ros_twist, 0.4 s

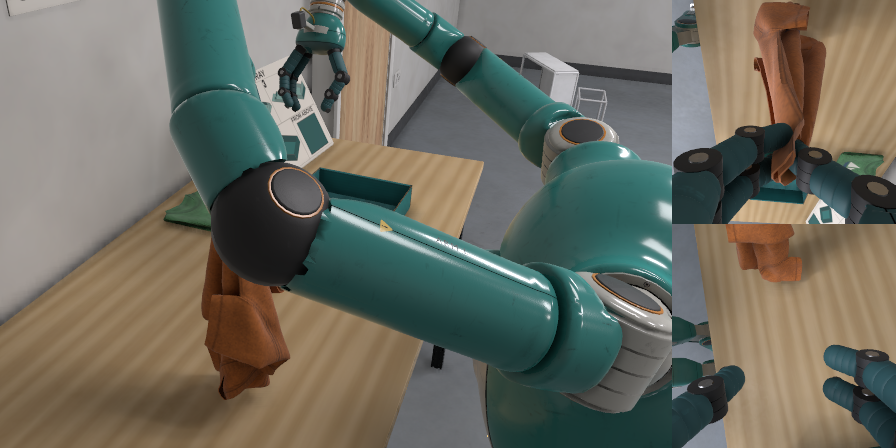R 493 -248 1206, 1 51 -86, 97 -22 -12, 50, tips 0 -34 145, 12 33 146, -12 33 146. L 481 81 1254, 1 -34 -94, 100 2 1, 0, tips 0 6 146, 12 -3 147, -12 -6 148. Base. Camera 157 742 1548, 24 -84 -48, -96 -29 3

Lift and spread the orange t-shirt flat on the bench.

right_twist: {linear: {x: -0.005, y: 0.074, z: -0.049}, angular: {x: 0.22, y: -0.15, z: -0.04}}
right_gripper: {position: 0.049}
right_thumb: {thumb_x: 0.000, thumb_y: 0.000, thumb_z: 0.000}
right_index: {index_x: 0.000, index_y: -0.003, index_z: 0.000}
right_middle: {middle_x: 0.000, middle_y: -0.003, middle_z: 0.000}
left_twist: {linear: {x: 0.004, y: -0.004, z: 0.001}, angular: {x: 0.00, y: 0.00, z: 0.32}}
left_gripper: {position: 0.000}
left_thumb: {thumb_x: 0.000, thumb_y: 0.000, thumb_z: 0.000}
left_index: {index_x: 0.000, index_y: 0.000, index_z: 0.000}
left_middle: {middle_x: 0.000, middle_y: 0.000, middle_z: 0.000}
cmd_vel: {linear: {x: 0.000, y: 0.000}, angular: {z: 0.000}}
